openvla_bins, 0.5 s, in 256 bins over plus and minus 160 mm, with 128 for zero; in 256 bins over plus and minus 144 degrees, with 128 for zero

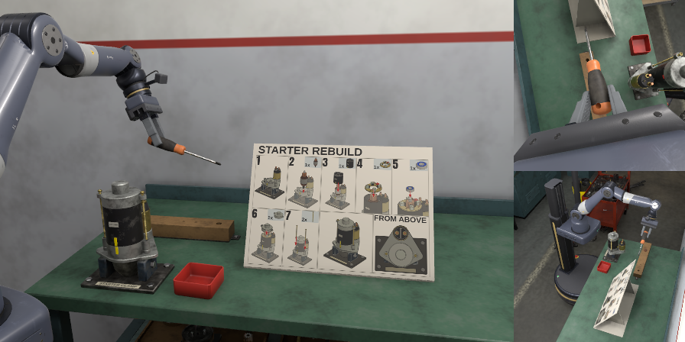R -253 -79 1150, 41 91 2, -14 8 -99, 33. Camera 495, -2 -96 -27

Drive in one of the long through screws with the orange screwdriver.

108 147 100 123 122 150 63
